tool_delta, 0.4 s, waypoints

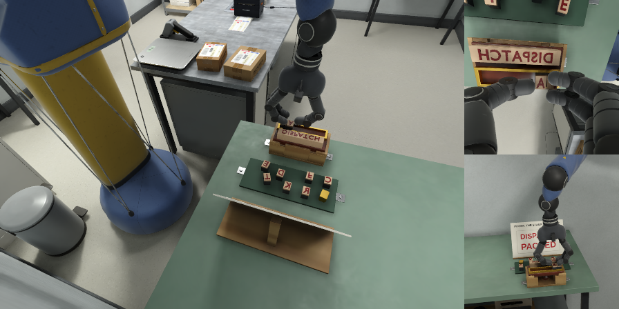R 142 499 536, -7 100 1, -94 -7 35, 16, tips 0 -21 159, 15 18 160, -15 18 160. Base. Camera 589, -4 76 64, 100 5 0

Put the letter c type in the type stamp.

R500500497500500500505t500499500i500502500m500502500 B500500500
